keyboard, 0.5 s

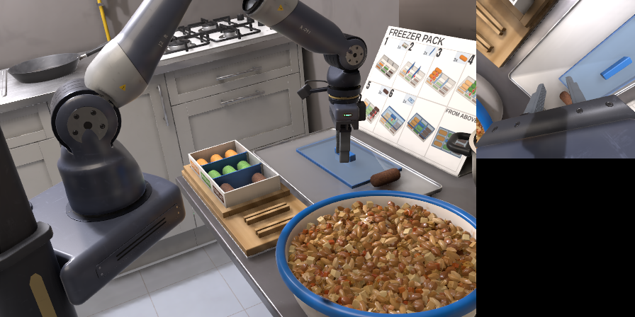R 165 487 994, -8 100 -3, 4 3 100, 43. Base. Camera 1347, -6 43 90, 99 14 0

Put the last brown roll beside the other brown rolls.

> d87 f26 w6 i2 q22 l3
